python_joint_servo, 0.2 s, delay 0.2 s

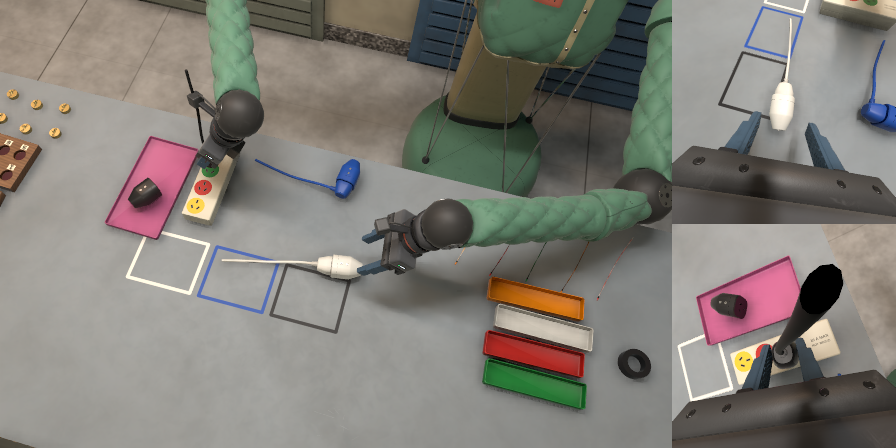R joints 82 82 -78 102 -117 103 -61, 663 -743 97, -3 -47 -88, -97 21 -8, 33. L joints 73 -2 -64 74 -106 73 -24, 826 -370 97, 8 -60 -79, -100 0 -9, 62. Torso joints 558. Camera 1228 -395 1112, -41 -4 -91, -17 98 3
right.servo_j([1.428, 1.440, -1.368, 1.788, -2.041, 1.804, -1.062])
right.gripper.move(0.033)
left.servo_j([1.265, -0.034, -1.116, 1.297, -1.855, 1.268, -0.414])
left.gripper.move(0.062)
torso.move(0.558)

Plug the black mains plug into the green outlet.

right.servo_j([1.416, 1.427, -1.399, 1.806, -2.156, 1.841, -1.189])
right.gripper.move(0.000)
left.servo_j([1.266, -0.061, -1.116, 1.238, -1.830, 1.301, -0.351])
